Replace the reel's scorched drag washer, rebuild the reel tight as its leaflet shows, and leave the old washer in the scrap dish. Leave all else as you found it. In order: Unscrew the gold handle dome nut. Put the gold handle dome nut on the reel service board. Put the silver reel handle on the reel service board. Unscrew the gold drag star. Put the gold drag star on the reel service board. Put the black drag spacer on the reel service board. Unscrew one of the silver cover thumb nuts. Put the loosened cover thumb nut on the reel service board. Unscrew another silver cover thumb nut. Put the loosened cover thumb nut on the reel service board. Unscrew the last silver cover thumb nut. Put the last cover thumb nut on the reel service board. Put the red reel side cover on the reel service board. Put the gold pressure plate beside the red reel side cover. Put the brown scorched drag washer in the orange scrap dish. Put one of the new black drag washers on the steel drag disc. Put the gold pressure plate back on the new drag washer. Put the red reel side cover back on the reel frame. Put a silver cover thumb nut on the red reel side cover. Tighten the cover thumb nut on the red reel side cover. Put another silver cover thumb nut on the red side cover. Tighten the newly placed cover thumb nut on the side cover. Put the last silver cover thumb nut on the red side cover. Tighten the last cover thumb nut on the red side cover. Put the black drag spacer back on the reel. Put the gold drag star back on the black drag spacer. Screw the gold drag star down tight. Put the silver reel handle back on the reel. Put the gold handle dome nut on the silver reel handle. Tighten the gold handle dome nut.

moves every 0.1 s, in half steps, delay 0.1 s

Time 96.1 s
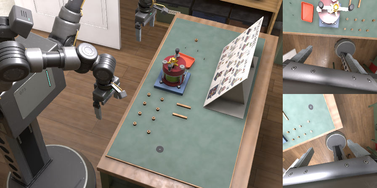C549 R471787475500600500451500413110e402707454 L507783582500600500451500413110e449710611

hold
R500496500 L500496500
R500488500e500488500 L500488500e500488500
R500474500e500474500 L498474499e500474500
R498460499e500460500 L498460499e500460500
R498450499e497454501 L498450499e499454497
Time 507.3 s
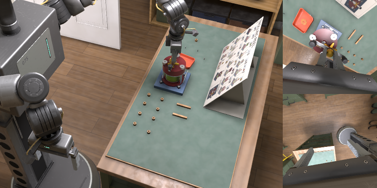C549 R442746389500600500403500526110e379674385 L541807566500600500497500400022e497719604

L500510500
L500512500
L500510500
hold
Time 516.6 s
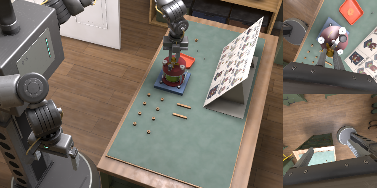C549 R442746389500600500403500526110e379674385 L541810566500600500600500490022e498718604

L500502500500620500510
L500502500500580500500
hold
hold
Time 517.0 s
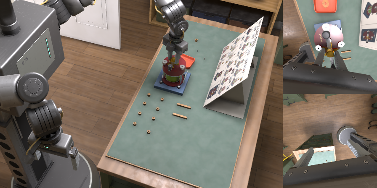C549 R442746389500600500403500526110e379674385 L541810566500600500572500431032e497717603

hold
hold
L500498500500452500500
L500498500500404500500
L500500500500376500500
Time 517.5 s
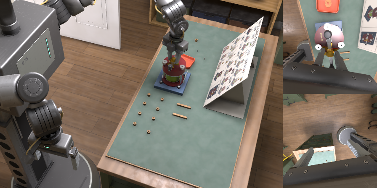C549 R442746389500600500403500526110e379674385 L541810566500600500584500446032e497717603

L500502500500372500500
L500500500500372500500
L500500500500372500500
L500500500500374500500
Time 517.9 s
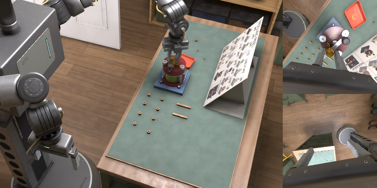C549 R442746389500600500403500526110e379674385 L541810566500600500596500530032e498721605

L500500500500374500500e499500502
L500500500500372500500
L498500499500372500500
L497500501500372500500e499500502
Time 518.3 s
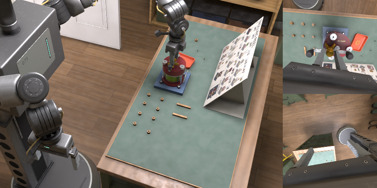C549 R442746389500600500403500526110e379674385 L541810566500600500538500592032e498723605

L500500500500374500500
L500498500500372500500e499492497
L500500500500372500500e501498498
L500500500500372500500
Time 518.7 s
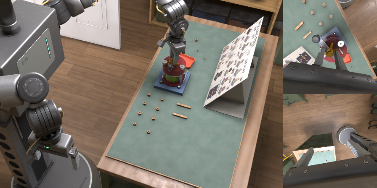C549 R442746389500600500403500526110e379674386 L541810566500600500454500589032e498724606

L500500500500374500500e501498498
L499500502499374502500
L500498500500374500500e501500498
L498500499500372500500e499494497
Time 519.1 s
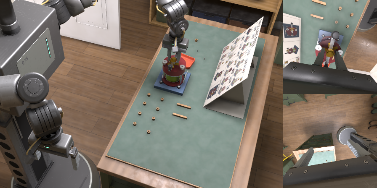C549 R442746389500600500403500526110e379674385 L541810566500600499402500522032e498723606

L498500499500372500500
L498500499499372502500e501500498
L500500500499372502500e500500500
L500500500500372500500
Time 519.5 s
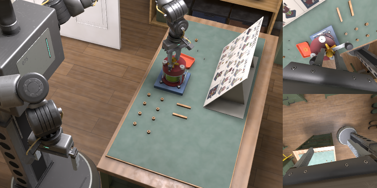C549 R442745389500600500403500526110e379674385 L540810566500600500421500439032e498724606

L500500500500374500500e500498500
L500500500500374500500
L500498500500382500481e500502500
L499500502500420500500
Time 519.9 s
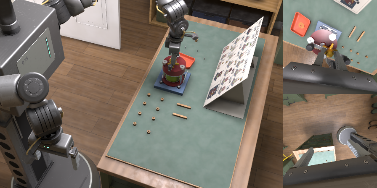C549 R442746389500600500403500526110e379674385 L541810566500600500506500400032e498724606

L500500500500466500500
hold
hold
hold
L500500500500550500500
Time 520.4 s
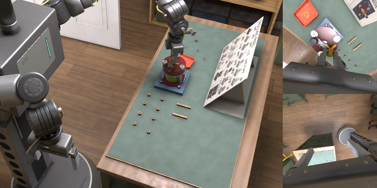C549 R442745389500600500403500526110e379674386 L541810566500600500521500402022e498724606

L500500500500598500500
L500500500500626500500e498482495
L500500500500628500500
L500500500500626500500
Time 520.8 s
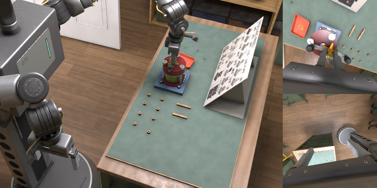C549 R442745389500600500403500526110e379674385 L541810566500600500458500409022e498722605

L500500500500626500500e497480492
L500500500500626500500
L500500500500628500500e499494497
L500500500500628500500
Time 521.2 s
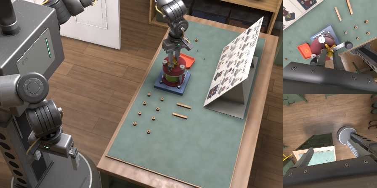C549 R442746389500600500403500526110e379674385 L541810566500600500407500463022e498719604

L500500500500628500500e502504501
L500500500500628500500
L500500500500628500500e500500500
L500500500500626500500
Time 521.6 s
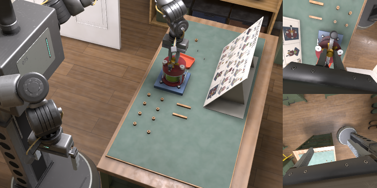C549 R442745389500600500404500526110e379674385 L541810566500600500418500557022e498719604

L500500500500628500500e499500502
L500500500500628500500e501506503
L500500500500628500500
L500500500500628500500e499502502
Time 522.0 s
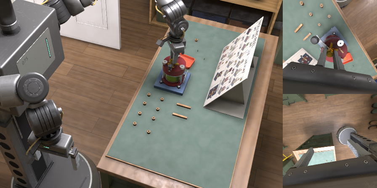C549 R442745389500600500403500526110e379674385 L541810566500600500480500598022e498719604

L500500500500628500500
L500500500498628499500e498500504
L500500500498628499500
L500500500500628500500e499500502
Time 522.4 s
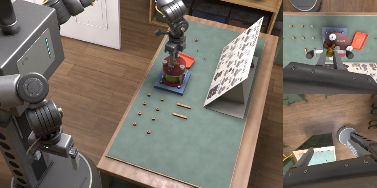C549 R442746389500600500403500526110e379674385 L541810566500600500571500570022e497719604

L500500500500626500500e501506503
L500500500500628500500
L500500500500628500500e501506503
L500500500500628500500
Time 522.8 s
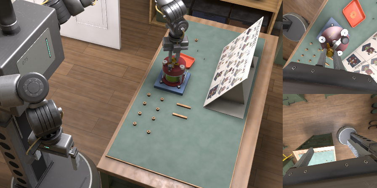C549 R442745389500600500403500526110e379674385 L541810566500600500600500501022e498719604

L500500500500618500511
L500500500500580500500
hold
hold
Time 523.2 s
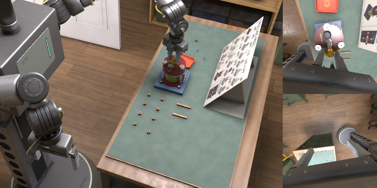C549 R442746389500600500403500526110e379674385 L541810566500600500573500432033e498718604

L500500500500500500500
hold
hold
L498500499500452500500
L498500499500406500500
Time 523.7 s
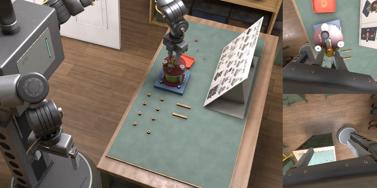C549 R442746389500600500403500526110e379674385 L541810566500600500578500437033e498719604

L500500500500380500500
L501500503500378500500e501514507
L499500502500376500500
L500500500500376500500
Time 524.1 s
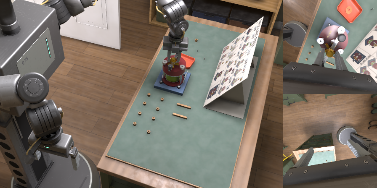C549 R442746389500600500403500526110e379674385 L541810566500600500600500505033e498721605

L500500500500376500500
L500498500500376500500e499500502
L498500499500376500500
L499498497500376500500e499494497
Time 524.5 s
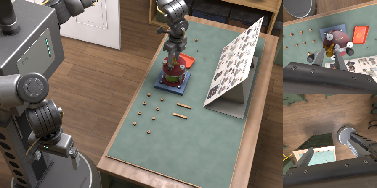C549 R442746389500600500403500526110e379674385 L541810566500600500554500584033e498724606

L498500499500376500500e498494499
L500500500500378500500
L500500500500376500500e500500500
L500500500500376500500e500500500
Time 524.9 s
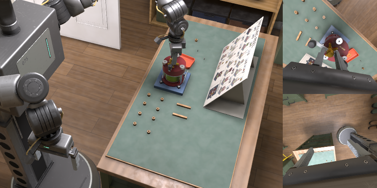C549 R442746389500600500403500526110e379674385 L540810566500600500483500598033e498723606

L500500500500376500500
L500500500500376500500e500498500
L499500502500378500500
L500498500500384500480e500500500
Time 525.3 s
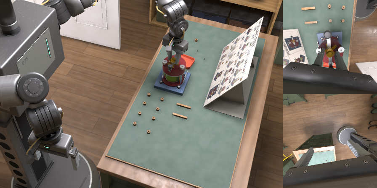C549 R442745389500600500404500526110e379674385 L541810566500600500409500542033e498723606

L500500500499424502500
L500500500500466500500
L500500500500494500500
hold
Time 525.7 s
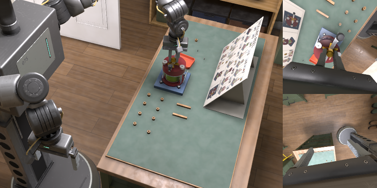C549 R442746389500600500403500526110e379674385 L541810566500600500400500509022e498724606

hold
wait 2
L500500500500546500500
L500500500500590500500
L500500500500616500500
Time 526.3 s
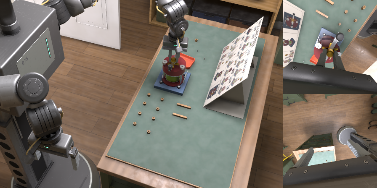C549 R442746389500600500403500526110e379674385 L541810566500600500402500519022e498724606

L500500500500618500500e497478492
L500500500500618500500
L500500500500618500500
L500500500500618500500
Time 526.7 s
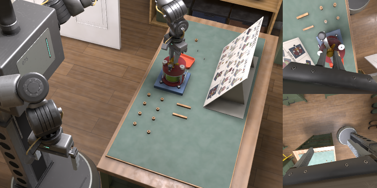C549 R442746389500600500403500526110e379674385 L541810566500600500454500589022e498720604

L500500500500614500500e500498500
L500500500500594500500
L500500500500574500500
L500500500500562500500
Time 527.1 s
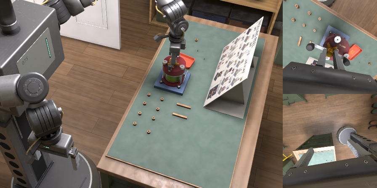C549 R442745389500600500403500526110e379674385 L541810566500600500524500597022e498719604

L500500500500558500500
L500500500500558500500e500508504
L500500500500558500500
L500500500500558500500
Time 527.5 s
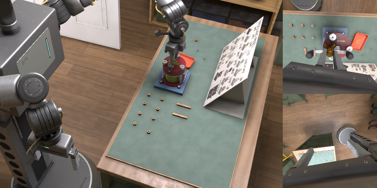C549 R442746389500600500403500526110e379674385 L541810566500600500556500583022e498719604

L500500500498558499500
L500500500498558499500
L500500500500554500500e501506503
L500500500500544500500
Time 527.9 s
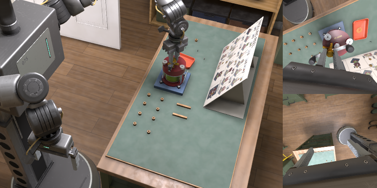C549 R442746389500600500403500526110e379674385 L541810566500600500584500555022e498719604

L500500500500530500500
L500500500500496500500
hold
hold
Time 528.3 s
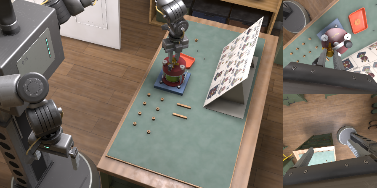C549 R442746389500600500403500526110e379674385 L541810566500600500592500538022e498720604

hold
hold
L499500502500516500500
L499500502500534500500
